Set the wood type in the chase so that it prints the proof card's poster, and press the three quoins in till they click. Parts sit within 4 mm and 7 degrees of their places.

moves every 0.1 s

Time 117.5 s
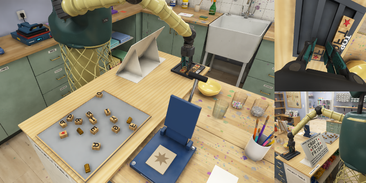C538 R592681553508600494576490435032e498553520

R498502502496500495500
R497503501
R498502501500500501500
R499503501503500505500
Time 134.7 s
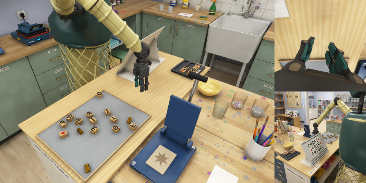C538 R508672478501600501554500416046e423526468

R453500457499505501500e454499487
R454500458500505501500e452502487
R452501459500504501500e451504488
R452502461499503501500e452506490
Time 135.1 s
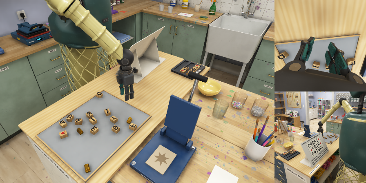C538 R487672460500600501548500412046e401528462

R458505467499502500500e460506493
R465508473500502500500
R473509480
R480508487499501501500
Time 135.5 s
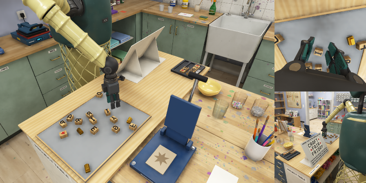C538 R469675446501600501545500411046e385532459

R487505492
R493503496
R496502499
R498501500
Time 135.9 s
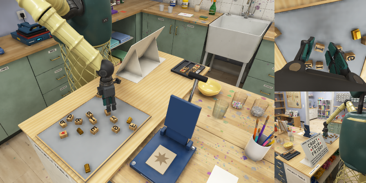C538 R464678442500600500545500411046e382533458

R500500500
hold
hold
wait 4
R501499501
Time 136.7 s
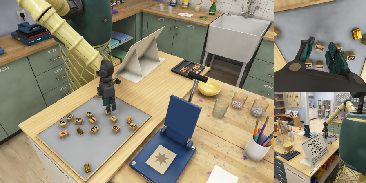C538 R463678442500600500545500410046e382533458

hold
hold
R500500501
R500501501
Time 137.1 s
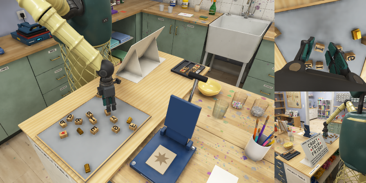C538 R464678442500600500545500411046e382533458

R500504500
R500509499
R500512500
R500513500
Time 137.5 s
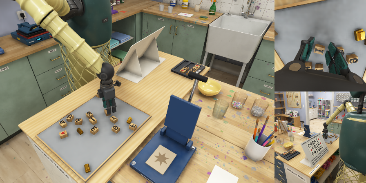C538 R463682442500600500545500411046e384535457

R500509500
R500505501500500500478
R500502501
hold
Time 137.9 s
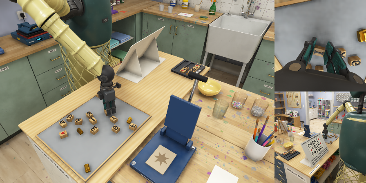C538 R463685442500600500545500411033e385536457

hold
R500498501
R500489501
R500479501e492488505
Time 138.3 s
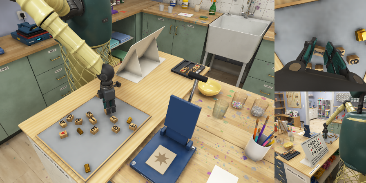C538 R463682442500600500545500411032e384535457

R501475502
R503475504
R510479508500499500500
R517485514
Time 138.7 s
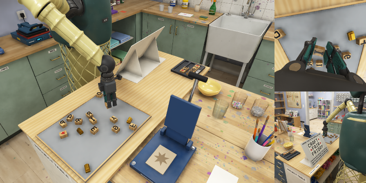C538 R466672445500600500545500411032e381530460

R527492524500498501500
R537497533500496500500
R545499539500495500500e549492508
R549499543500496500500e555492511
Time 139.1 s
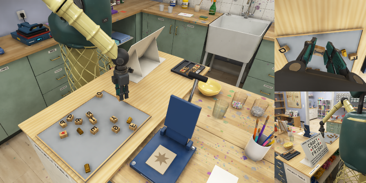C538 R484670459499600500550500414032e398526462

R551499545500496500500e554496512
R550500545500495499500e552498514
R550500544501495499500e551499516
R550499544501496499500e550501517
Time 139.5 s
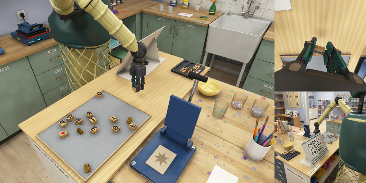C538 R503671476499600500555500417032e422524469

R550499544500496499500
R550500545500495499500
R550500544500495499500
R550499544500496499500e546507524
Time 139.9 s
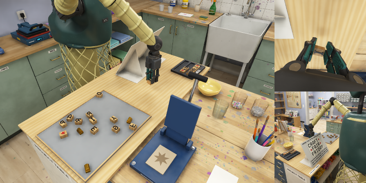C538 R525671496499600500561500421032e444526477

R551499544500496499500e545508526
R550500544500495500500e544511526
R550500544500496500500e542512527
R550500543500496499500e540513528
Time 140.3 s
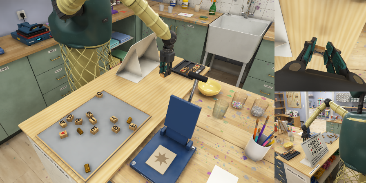C538 R548671515499600500566500425032e464531489

R550500544501495499500e538515529
R550499544500495499500
R551500544500496499500
R551500544500496499500
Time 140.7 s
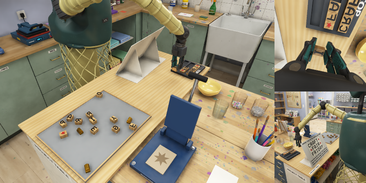C538 R573671537499600500572501430032e481539502

R549501544500496499500e534521536
R547503544500496499500e533522539
R542507540500497499500
R534511534
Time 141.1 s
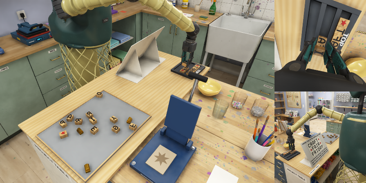C538 R591672553499600500575501434032e496550518

R525511525500499499500
R518509517
R512507511
R507508507
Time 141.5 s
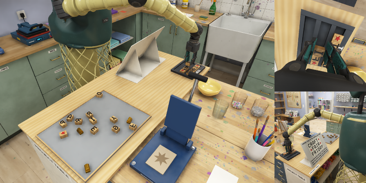C538 R600677563499600500575501434032e502559526

R503509503
R501510501
R500507500
R500504500
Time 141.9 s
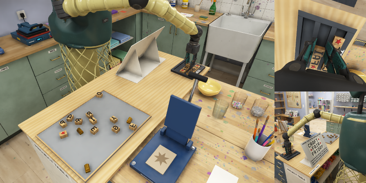C538 R601681563500600500575500434032e504562527

hold
hold
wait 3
R499500499
hold
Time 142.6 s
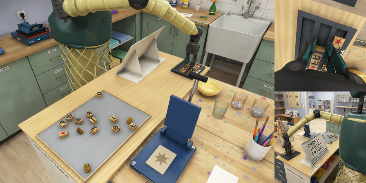C538 R601681563500600500575500434032e504562527

hold
hold
R499500500496499495500e501486508
R499501500493499491500
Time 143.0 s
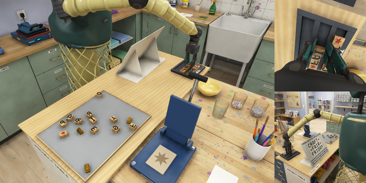C538 R601681563502600498576497435032e503560528

R498501502493499492500
R498503502496499496500
R498503501498500498500
R498502502500500500500
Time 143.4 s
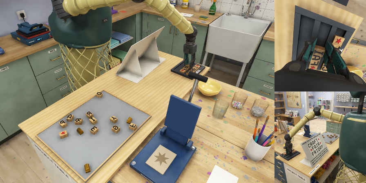C538 R600682563510599491576487436032e504554532

R499502501503500504500
R501503499506500508500
R501504498507500507500
R500504497505500505500
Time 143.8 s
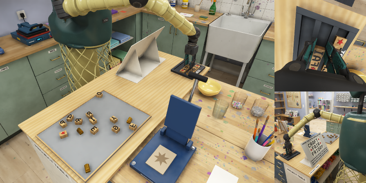C538 R600683563502600498576497435032e504561528

R499502497
R498500498
R499501499
R500503499
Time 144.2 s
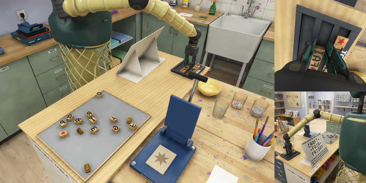C538 R600684562501600500576499436032e504563527

hold
hold
R499500499500500500515
R499500499500500500505
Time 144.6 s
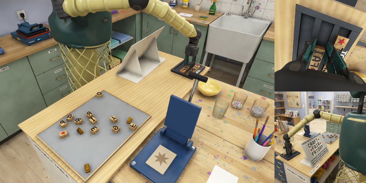C538 R600685562500600500576500435033e504563527

R500499500
R500496500
R500489501
R500481500
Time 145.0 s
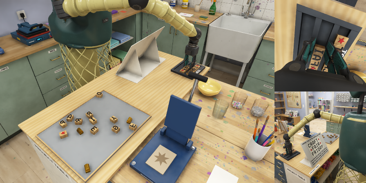C538 R600683562500600500576500435038e503562526

R499476499
R497477498500501500508e495482498
R490482493500504500500e492479494
R481488487500508500500e488478487
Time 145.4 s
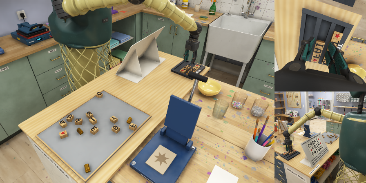C538 R598673561500600500575499433046e500554525

R469494477500513500500e482475479
R459498468500517501500e477472475
R451499462501519501500e473469472
R447500459501521500500
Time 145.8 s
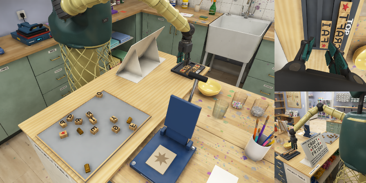C538 R581672548500600500557500418046e491541514

R445499458500522500500
R445499458500522501500e469471478
R446499457500522501500e469472481
R446500458500522501500e468474481
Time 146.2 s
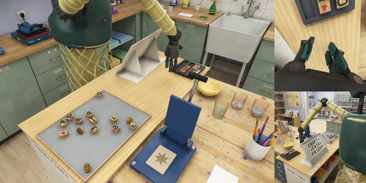C538 R560672532501600500530500405046e476527504

R445500458500522501500e468476483
R445500457500522501500e468478484
R446499457500522501500e468479485
R446499458500522501500e469481487
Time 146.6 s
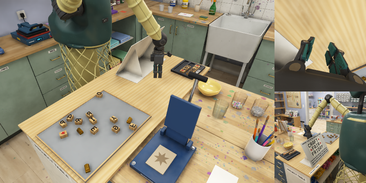C538 R535672513501600500497500400046e461517497

R446500458500522501500e469483487
R446500458500522501500
R446500457499522501500
R446500457499522501500e469487489
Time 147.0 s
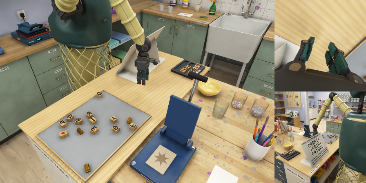C538 R508672492501600500460500408046e447510491

R446499458500522501500e468489489
R446499459500522501500e466491488
R446500458499522501500e465493487
R446500457499522501500e465494487
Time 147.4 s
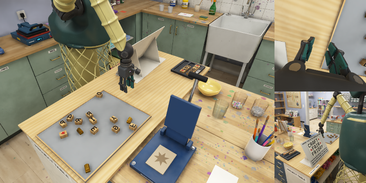C538 R484672474501600500431501427045e430506485

R446500457500522501500e464496487
R447499458500522501500
R447499458499522501500
R446499458499521501500
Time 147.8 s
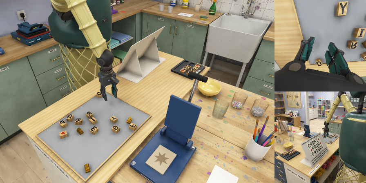C538 R463672458500600501413501451046e412506478

R446500457499521501500
R447500458499522501500e463503491
R452501458499520501500e467505491
R460502458499517500500e471509491
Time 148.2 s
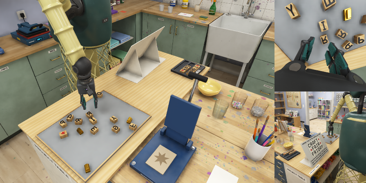C538 R436672437500600500401500485046e393508473

R469505462500513500500e479512490
R476508469500509501500e486514490
R485509476499506501500e492513491
R491507483499504501500e491512492
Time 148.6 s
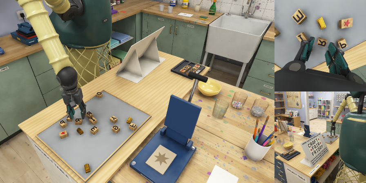C538 R425675424501600501400501500046e384514469

R496504490e491510493
R499503494e493507495
R500503497e497504497
Re500502499
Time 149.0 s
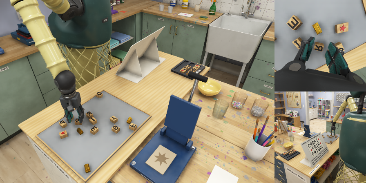C538 R423677419500600500400500502046e381517467

hold
hold
hold
hold
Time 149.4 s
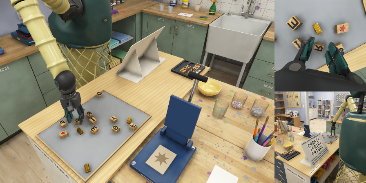C538 R424677419500600500400500502046e381517467

hold
hold
R501499501
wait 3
R501504502
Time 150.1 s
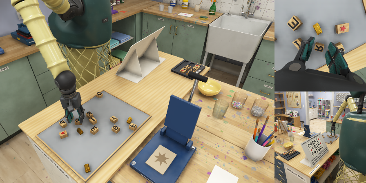C538 R424677419500600500400500502045e381517467

R502509503500499500500
R502512502
R501513501
R500510501
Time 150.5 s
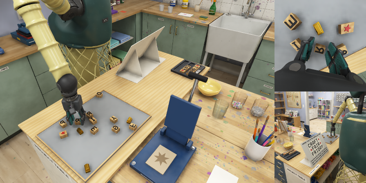C538 R424683420500600500400500502046e383521465

R500505500
hold
R500500501
R500500501500500500478
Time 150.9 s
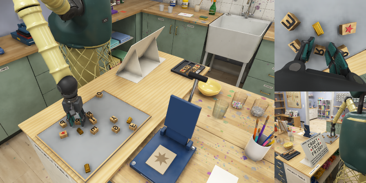C538 R424684420500600500400500502046e383522464

hold
R500499501
hold
hold
